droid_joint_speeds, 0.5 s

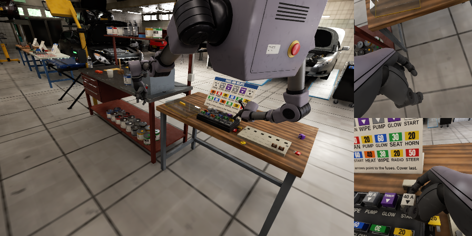R joints -16 15 80 -31 -30 124, 412 -432 67, 60 23 -76, 23 -97 -11, 11, tips 17 28 124, 22 64 125, 5 44 63, -12 43 56, -28 41 51. L joints 55 -1 32 6 -90 -46, 599 258 217, -46 34 -82, -51 65 56, 24, tips 15 -20 124, 23 -73 125, 5 -44 74, -11 -40 66, -27 -38 59. Torso joints 664. Base. Camera -421 488 631, 80 -39 -46, -42 -90 4

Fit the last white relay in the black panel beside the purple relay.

[-0.01, 0.01, 0.04, 0.04, -0.03, -0.03, 0.87, -0.011, -0.063, 0.025, 0.004, 0.060, 0.026, 0.000, 0.000, 0.000, 0.000, 0.000, 0.000, 0.000, 0.000, 0.000, 0.00, 0.00, 0.00, 0.00, 0.00, 0.00, 0.75, 0.000, 0.000, 0.000, 0.000, 0.000, 0.000, 0.000, 0.000, 0.000, 0.000, 0.000, 0.000, 0.000, 0.000, 0.000, 0.000, 0.000, 0.000, 0.000]
